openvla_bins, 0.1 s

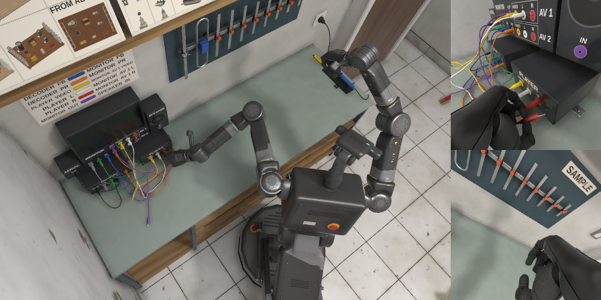R 414 -318 1390, -6 44 89, -40 -83 39, 8, tips 18 31 106, 18 64 108, 7 43 74, -10 40 66, -22 39 60. L -260 21 1720, -22 -4 97, 94 -27 20, 0, tips 18 -36 106, 19 -57 108, 7 -45 63, -10 -43 56, -22 -42 51. Base. Camera 1604, 6 -44 -89

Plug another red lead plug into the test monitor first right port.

128 128 128 128 128 128 22 128 128 128 128 128 128 128 128 128 128 128 128 128 128 128 129 127 114 128 128 128 0 128 128 128 128 128 128 128 128 128 128 128 128 128 128 128 128 128 128
